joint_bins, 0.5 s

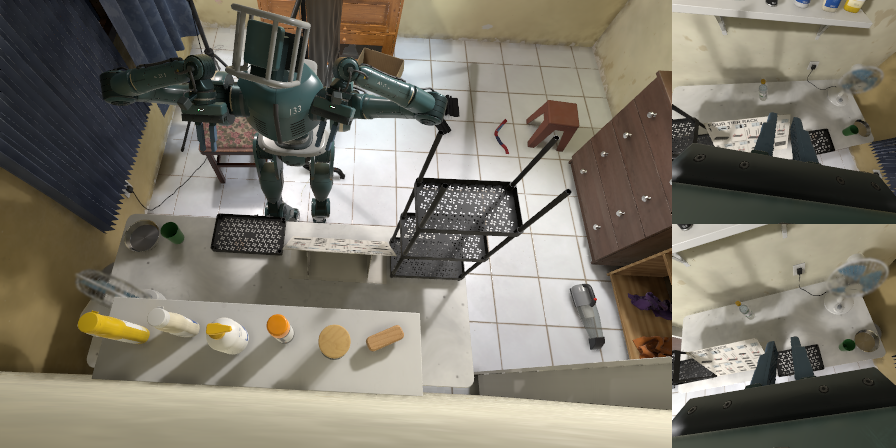R joints 142 45 -79 117 108 -104 75, 345 -158 676, 64 0 -77, 0 -100 0, 20. L joints 138 59 -68 128 108 -93 59, 319 167 677, 72 -25 -64, -33 -94 -1, 20. Torso joints 496. Base. Camera 944 217 1582, -39 0 -92, -5 100 2

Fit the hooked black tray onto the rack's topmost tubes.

128 129 128 128 128 128 128 47 128 127 128 128 128 128 128 47 128 134 78 128
